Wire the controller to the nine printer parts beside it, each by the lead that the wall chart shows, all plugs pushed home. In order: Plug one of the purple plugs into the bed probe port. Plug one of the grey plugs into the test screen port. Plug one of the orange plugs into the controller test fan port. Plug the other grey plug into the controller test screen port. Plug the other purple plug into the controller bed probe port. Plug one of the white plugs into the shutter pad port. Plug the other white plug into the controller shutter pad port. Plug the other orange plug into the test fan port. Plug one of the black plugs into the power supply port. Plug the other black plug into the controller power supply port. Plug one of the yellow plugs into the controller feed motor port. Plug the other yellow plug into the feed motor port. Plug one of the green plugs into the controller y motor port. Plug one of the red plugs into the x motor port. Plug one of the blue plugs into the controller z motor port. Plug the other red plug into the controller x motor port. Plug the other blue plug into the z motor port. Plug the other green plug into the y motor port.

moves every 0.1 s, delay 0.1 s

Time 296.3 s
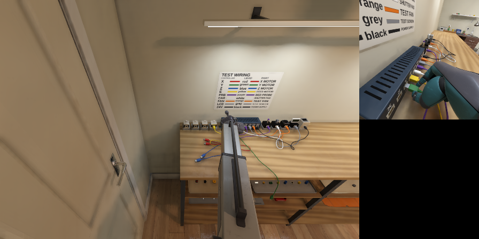C539 R602701468499587550600500501000t515535622i516562622m507532571r492529564l483531557e570654416

R498500506t502515495i503484496m500500499
R498501506t503517494i503483495
R498501507t503518493i503482494
R497501508i503481494
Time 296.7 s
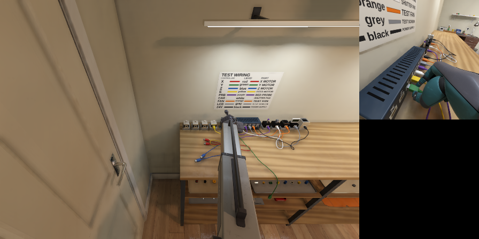C539 R602701470499587550600500501000t515536622i516561622m507532570r492529564l483531557e570654418

R497502508t504519492i503478493
R497502509t506523489i505472489
R497502509t507524488i506470488
R497502508t507523490i505472490
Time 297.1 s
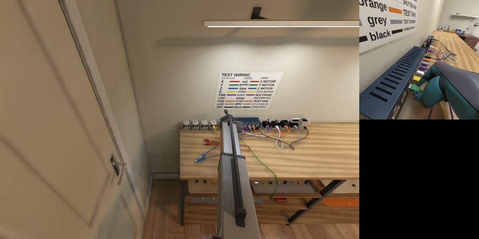C539 R602701472499587550600500500000t512538621i516562622m507532570r492529564l483531557e569654420

Rt507522490
Rt507524489i506469488
Rt507523489i505471489
Rt507522490i505472490
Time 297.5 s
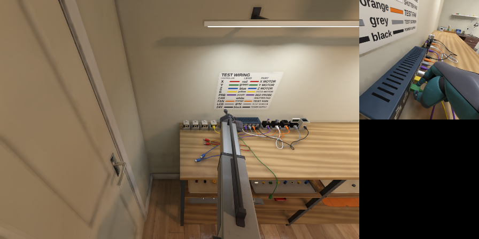C539 R602701472500587550600500500000t513538621i516563622m507532570r492529564l483531557e569654421

Rt507521491i505473491
Rt507520491
Ri504474491
Rt507520492i504476492
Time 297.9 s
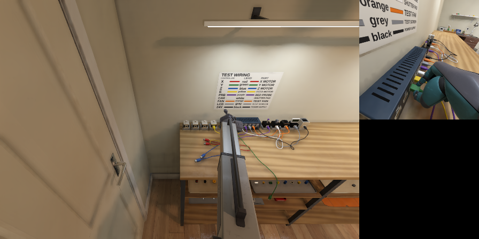C539 R602701472500587550600500500000t513538621i516562622m507532570r492529564l483531557e569654421

Rt507519492
Rt507518492
Ri495474490
Rt508519492i495474490
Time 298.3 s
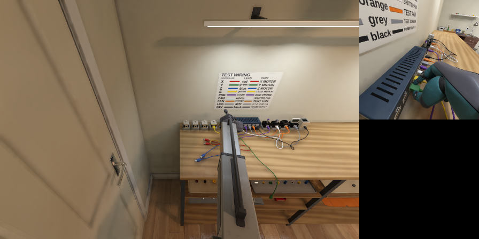C539 R602701472500587550600501500000t514537621i526562623m507532570r492529564l483531557e569654421

hold
Rt509520491i501475491
Ri504477492
hold
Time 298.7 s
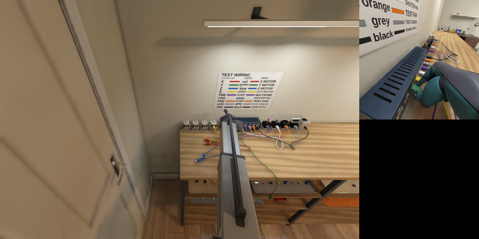C539 R602701473500587550600500501000t515537621i516562622m507532570r492529564l483531557e569654421

hold
Rt508524489i506471489
Rt508527487i506468487
Rt508528486i507467486
hold
